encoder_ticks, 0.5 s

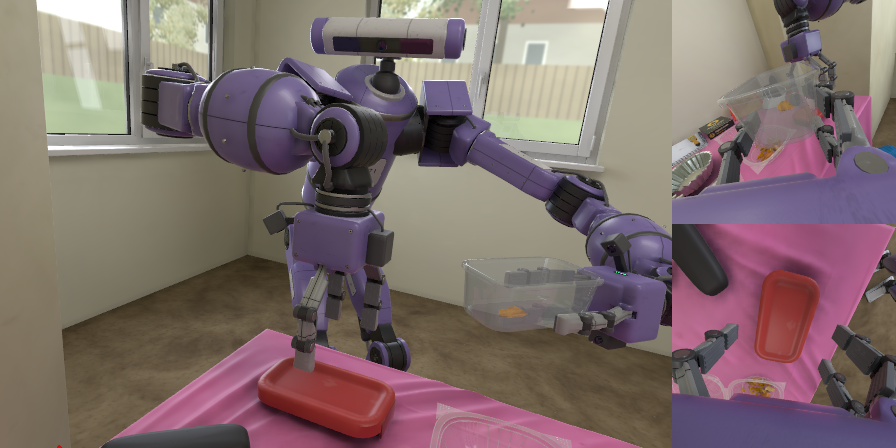R joints 99 77 -64 91 90 -86 -8, 644 -290 93, 0 0 -100, -71 71 0, 120. L joints 90 48 -60 59 -10 61 -108, 721 -42 149, 0 -100 0, -100 0 -8, 74. Torso joints 317. Camera 1087 -468 356, -91 35 -23, 34 94 8
3174,2929,1316,3082,3070,1065,1959,120,3071,2589,1364,2716,1930,2742,814,74,317

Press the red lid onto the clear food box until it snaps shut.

3152,2921,1313,3079,3057,1089,1961,120,3071,2588,1365,2714,1930,2743,813,62,317
